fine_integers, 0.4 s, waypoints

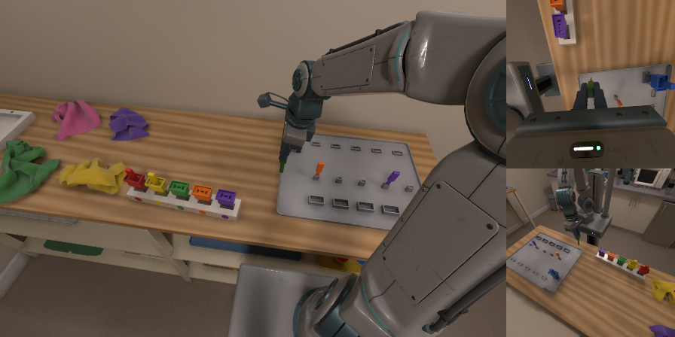R 426 141 1093, 0 17 -99, 100 -4 -1, 11. Base. Camera -3 160 1573, 60 9 -79, 15 -99 0
42643,14094,109305,-21730,-20859,-1768,1089,0,0,0

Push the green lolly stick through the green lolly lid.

39550,29058,109391,-21859,-20622,-1681,0,22,1,-3
